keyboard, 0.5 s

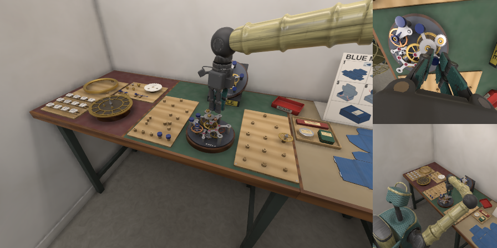R 121 347 566, 1 100 -1, 67 0 74, 16. Base. Camera 452, 0 61 79, 100 0 0

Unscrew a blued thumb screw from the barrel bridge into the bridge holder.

> a115 r2 s25 q9 x6
